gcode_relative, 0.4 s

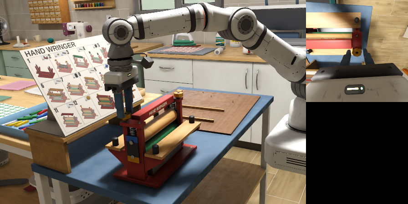R 447 579 222, 0 0 -100, -17 99 0, 38. Base. Camera -148 1259 528, 56 -77 -30, -82 -57 -6

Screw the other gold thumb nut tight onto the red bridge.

G91 G1 X0.6 Y-0.4 Z-0.1 A-0.1 B-0.1 C26.1 S31.4
